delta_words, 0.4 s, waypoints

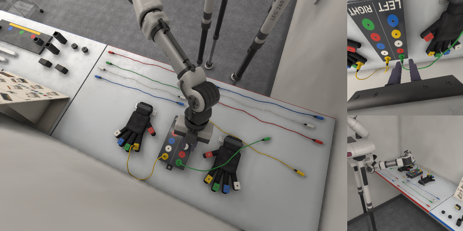R 11 563 56, -16 87 -46, 95 2 -30, 21. Base. Camera 1534, -7 95 29, 100 7 0

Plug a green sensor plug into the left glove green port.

R right 94 up 4 away 8 tipaway 18 cw 16 tipright 9
